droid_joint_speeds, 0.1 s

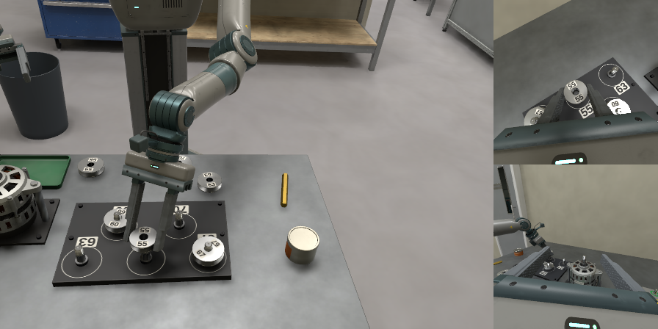R joints 12 101 -53 143 -55 -49 -43, 515 -405 257, 97 21 -7, 20 -97 -12, 128. L joints 68 -9 -51 41 -139 65 5, 864 -127 80, 45 -31 -84, -57 -82 0, 55. Torso joints 697. Camera 1419 -130 718, -73 27 -63, 28 96 8

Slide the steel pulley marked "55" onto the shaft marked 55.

[0.00, 0.00, 0.00, 0.00, 0.00, 0.00, 0.00, 0.00, -0.02, 0.00, 0.00, -0.03, 0.00, -0.04, -0.02, 0.65, 0.000]
